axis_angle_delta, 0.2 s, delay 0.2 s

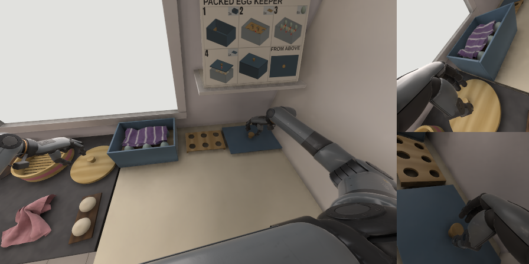R 601 -459 853, -2 0 -100, 90 44 -2, 41, tips 17 18 124, 26 76 125, 6 76 125, -13 40 66. L 537 447 956, 0 -1 -100, -81 58 0, 39, tips 17 -19 123, 26 -74 125, 6 -75 124, -13 -41 67. Base. Camera 127 -16 1458, 66 -14 -74, -20 -98 0

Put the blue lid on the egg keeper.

right position: 0.1 -0.1 -3.6; rotation: 0.39 -0.90 0.19 0.2; gripper: 5.2; thumb: 0.0 -0.6 0.0; index: 0.1 0.5 0.0; middle: 0.0 0.6 0.0; ring: 0.0 0.0 0.0
left position: 0.0 0.0 0.0; gripper: 3.9; thumb: 0.0 0.0 0.0; index: 0.0 0.0 0.0; middle: 0.0 0.0 0.0; ring: 0.0 0.0 0.0
base: 0.0 0.0 0.0
